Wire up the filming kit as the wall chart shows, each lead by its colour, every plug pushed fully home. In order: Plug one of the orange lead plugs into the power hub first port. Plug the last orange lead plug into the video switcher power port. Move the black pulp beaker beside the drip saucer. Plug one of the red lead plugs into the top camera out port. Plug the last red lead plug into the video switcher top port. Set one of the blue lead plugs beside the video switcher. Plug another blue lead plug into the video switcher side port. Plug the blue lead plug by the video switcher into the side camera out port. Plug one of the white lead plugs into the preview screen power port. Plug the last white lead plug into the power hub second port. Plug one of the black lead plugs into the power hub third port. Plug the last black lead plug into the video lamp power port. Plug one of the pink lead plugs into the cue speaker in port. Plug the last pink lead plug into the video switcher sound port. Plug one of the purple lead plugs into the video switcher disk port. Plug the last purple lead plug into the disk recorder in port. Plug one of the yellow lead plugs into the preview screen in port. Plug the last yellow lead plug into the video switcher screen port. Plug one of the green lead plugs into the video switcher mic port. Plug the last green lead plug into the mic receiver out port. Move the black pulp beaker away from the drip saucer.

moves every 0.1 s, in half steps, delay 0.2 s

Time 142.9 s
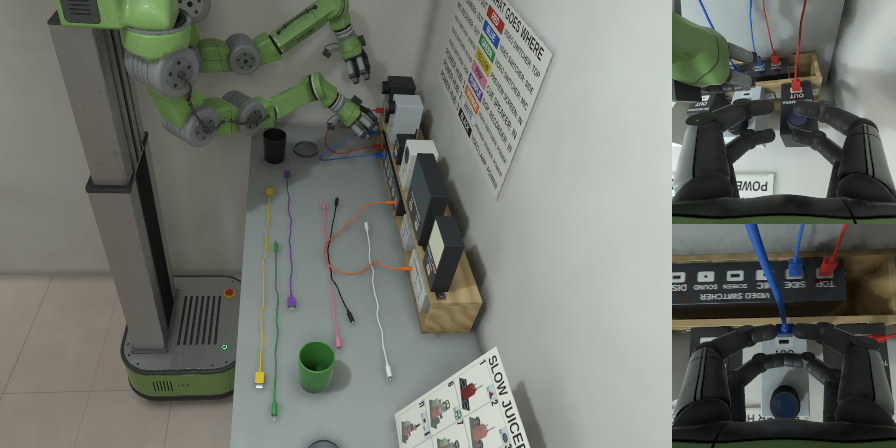C543 R551730614582557506492500600014t518487630i518517631m482504631r482495631e451685550 L538699641547588496509500600018t518517631i518483631m482483630r482516631e443676618

hold
R499500498
hold
hold
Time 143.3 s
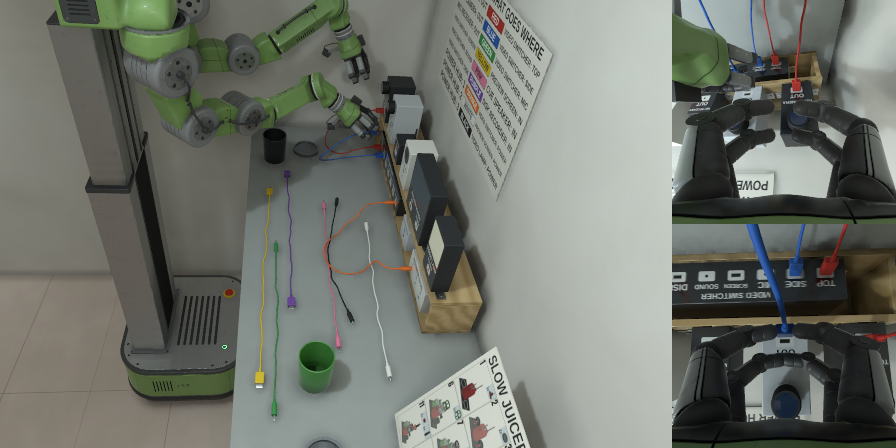C543 R551730614582557506492500600014t518487630i518517631m482504631r482495631e451685550 L538699641547588496509500600018t518517631i518483631m482483630r482516631e443676618

R503494498502496499500t501518488i499472482m500473478r500527479
R511490498502494499500t501518487i499472481m500472477r500528478
R518490498503494498500
R523490499503492498500
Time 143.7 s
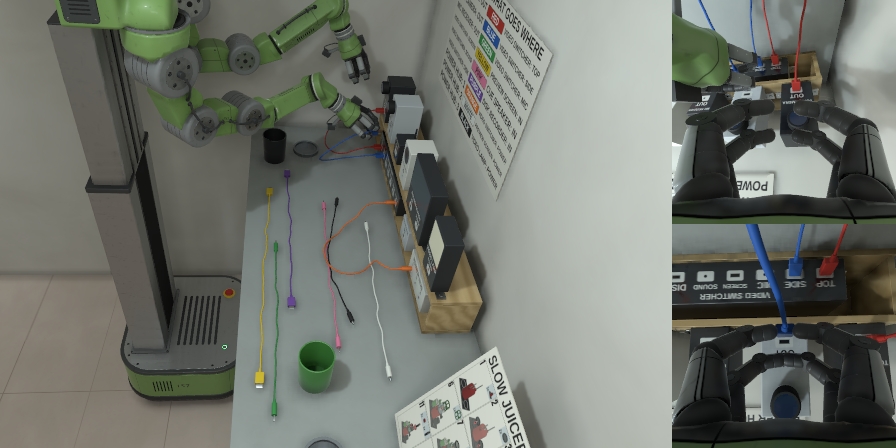C543 R551730614582557508491499600014t519487631i518517631m482504631r482495631e452685549 L538699641547588496509500600018t518517631i518483631m482483630r482516631e443676618

R521492498
R513494498
hold
hold
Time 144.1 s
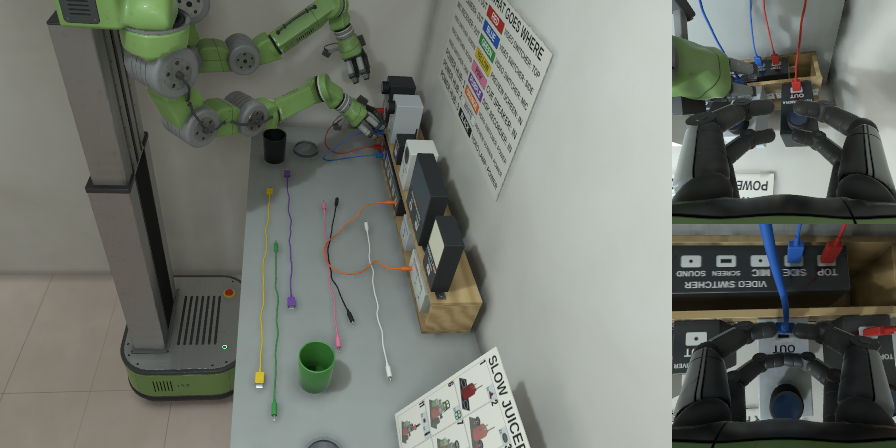C543 R556728615582556512487498599014t520486630i518517631m482504631r482495631e454684549 L538699641547588496509500600018t518517631i518483631m482483630r482516631e443676618

hold
hold
R503498498494500499500
R508500497490500500500
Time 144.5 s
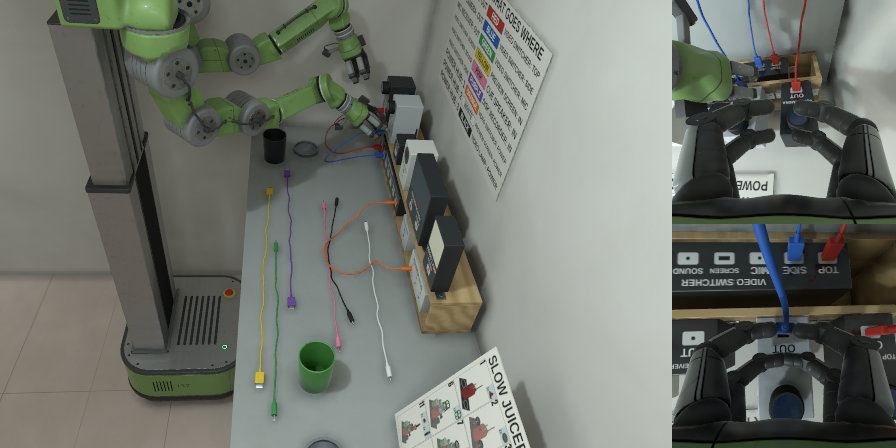C543 R556728615582556512487498599014t520486630i518517631m482504631r482495631e454684549 L538699641547588496509500600018t518517631i518483631m482483630r482516631e443676618

R509500499
R508500497497500499500
R508498497t498519487i501472480m500472476r500528477
R508496497501500497500i501472480
